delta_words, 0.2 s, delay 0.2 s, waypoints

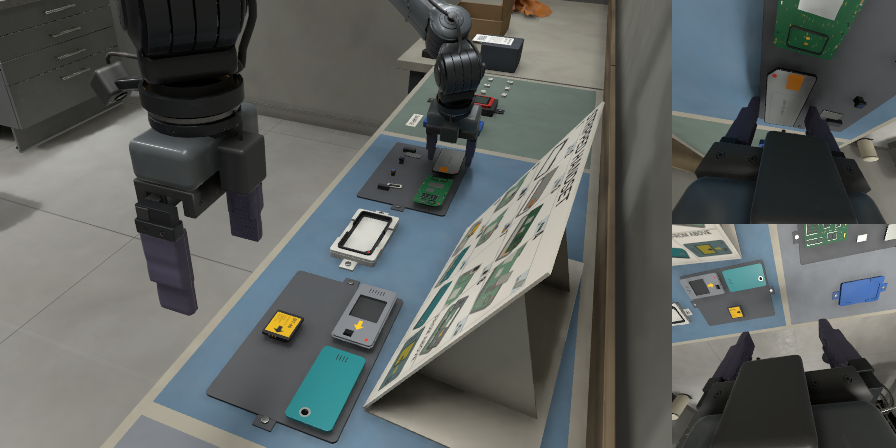R -96 282 366, 0 100 0, -37 0 -93, 94. L 244 511 1020, 12 94 32, -94 0 35, 66. Base. Camera 540, 1 56 83, 100 -2 0

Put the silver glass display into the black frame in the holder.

R right 0 L right 0 tipaway 0 close 19 B500500500
